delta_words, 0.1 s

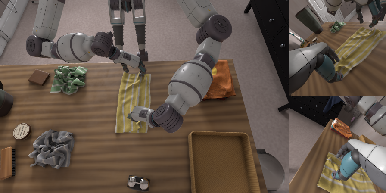R -106 772 509, 0 100 0, 98 0 -20, 60, tips 21 18 153, 30 98 155, 6 98 154. L -50 780 224, 1 100 1, 94 0 -33, 48, tips 21 -24 153, 30 -92 155, 6 -92 154. Base. Camera 1641, -5 91 41, 100 6 0

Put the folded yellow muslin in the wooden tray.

R left 12 up 11 near 8 cw 6 close 1t500500500i500500500m500500500 L right 9 up 12 away 6 ccw 8t500500500i500500500m500500500 B500500500
